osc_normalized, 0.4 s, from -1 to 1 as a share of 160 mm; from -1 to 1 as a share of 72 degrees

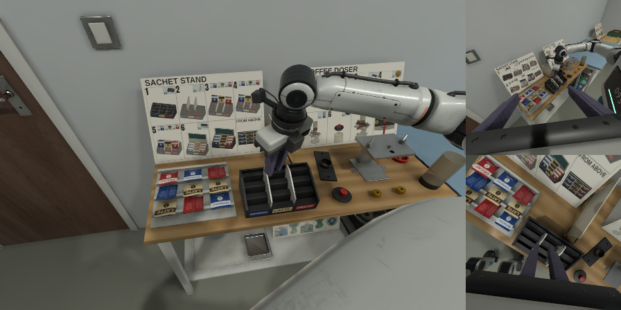R 407 -349 140, 13 -7 -99, 3 -100 8, 23. L 333 82 462, 34 -78 -53, -90 -43 7, 128. Base. Camera 139 -44 570, 60 -39 -70, -54 -84 0

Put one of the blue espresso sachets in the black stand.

[0.037, 0.520, 0.026, -0.256, -0.188, 0.438, 0.64, 0.000, 0.000, 0.000, 0.000, 0.000, 0.000, -1.00, 0.000, 0.000, 0.000]
